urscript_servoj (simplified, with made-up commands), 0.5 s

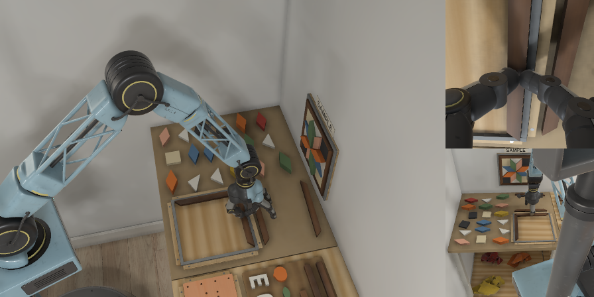R joints 4 49 -7 102 10 31 2, 716 -105 43, -1 0 -100, 94 -33 -1, 0, tips 0 -13 176, 30 95 176, 0 9 178, -30 94 176. Torso joints 579. Base. Camera 255 -829 1376, 31 58 -76, 86 -51 -4
servoj([0.0686, 0.8470, -0.1211, 1.7822, 0.1820, 0.5324, 0.0277])
rq_move(255)
set_thumb([0.000, -0.013, 0.176])
set_index([0.030, 0.095, 0.176])
set_middle([0.000, 0.009, 0.178])
set_ring([-0.030, 0.094, 0.176])
set_torso([0.579])
set_base([0.000, 0.000, 0.0000])

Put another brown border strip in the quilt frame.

servoj([0.0682, 0.8539, -0.1204, 1.7756, 0.1825, 0.5317, 0.0288])
set_thumb([0.000, -0.005, 0.173])
set_middle([0.000, -0.002, 0.173])
